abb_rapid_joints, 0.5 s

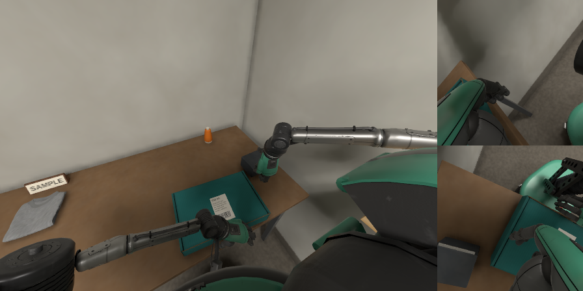R joints 76 91 -98 127 67 -66 -123, 370 -379 224, 73 -19 -66, -64 17 -75, 96, tips 15 -12 123, 24 106 124, 6 106 126, -10 40 66, -21 39 59. L joints 53 6 -108 85 69 -35 -28, 199 -173 34, 1 0 -100, 34 94 0, 96, tips 16 12 123, 21 -106 124, 4 -106 125, -13 -107 122, -28 -104 102. Torso joints 420. Base. Head -26 41. Camera 78 -37 687, 67 -33 -66, -43 -90 0
T_ROB_R: MoveAbsJ [76.3,90.6,-97.7,126.6,66.6,-65.6,-123.4], vmax, fine, tool0;
T_ROB_R: g_MoveTo 96.0;
T_ROB_R: Set_thumb [14.7,-12.3,122.9];
T_ROB_R: Set_index [24.1,106.2,124.1];
T_ROB_R: Set_middle [6.3,106.4,125.5];
T_ROB_R: Set_ring [-9.8,39.9,65.9];
T_ROB_R: Set_little [-21.3,38.8,59.4];
T_ROB_L: MoveAbsJ [53.0,5.7,-107.8,85.5,68.9,-35.2,-27.6], vmax, fine, tool0;
T_ROB_L: g_MoveTo 96.0;
T_ROB_L: Set_thumb [15.5,12.2,123.0];
T_ROB_L: Set_index [20.9,-105.7,123.9];
T_ROB_L: Set_middle [4.1,-106.4,125.3];
T_ROB_L: Set_ring [-12.6,-107.2,121.6];
T_ROB_L: Set_little [-27.9,-104.4,102.2];
Set_torso [420.2];
Set_base [0.0,0.0,0.0];
Set_head [-25.7,41.2];

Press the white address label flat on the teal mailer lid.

T_ROB_R: Set_thumb [14.8,-12.3,122.9];
T_ROB_R: Set_index [24.1,106.4,124.4];
T_ROB_R: Set_middle [6.2,106.6,125.5];
T_ROB_R: Set_ring [-9.8,39.8,66.0];
T_ROB_R: Set_little [-21.1,38.8,59.2];
T_ROB_L: MoveAbsJ [53.1,5.3,-107.4,84.2,70.5,-35.3,-29.4], vmax, fine, tool0;
T_ROB_L: Set_thumb [15.6,12.5,123.6];
T_ROB_L: Set_index [20.8,-106.1,124.8];
T_ROB_L: Set_middle [4.1,-107.1,125.3];
T_ROB_L: Set_ring [-12.5,-107.2,121.6];
T_ROB_L: Set_little [-28.6,-104.9,102.1];
Set_base [0.0,-0.1,0.0];
